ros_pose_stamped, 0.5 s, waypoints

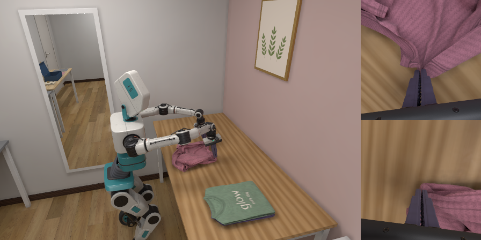R 650 -148 55, 20 -1 -98, -98 7 -20, 3. L 665 83 53, 19 -6 -98, -77 61 -18, 3. Base. Camera -15 -1469 1050, 26 87 -43, 95 -30 -3
right_pose: {position: {x: 0.6496, y: -0.1485, z: 0.0549}, orientation: {x: -0.679, y: 0.727, z: -0.073, w: 0.071}}
right_gripper: {position: 0.0027}
left_pose: {position: {x: 0.6649, y: 0.0833, z: 0.0530}, orientation: {x: -0.435, y: 0.895, z: -0.067, w: 0.074}}
left_gripper: {position: 0.0029}
base: {forward: 0.0000, left: 0.0000, turn_left: 0.000}

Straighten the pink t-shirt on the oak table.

right_gripper: {position: 0.0177}
left_pose: {position: {x: 0.6649, y: 0.0834, z: 0.0530}, orientation: {x: -0.435, y: 0.895, z: -0.067, w: 0.074}}
left_gripper: {position: 0.0179}
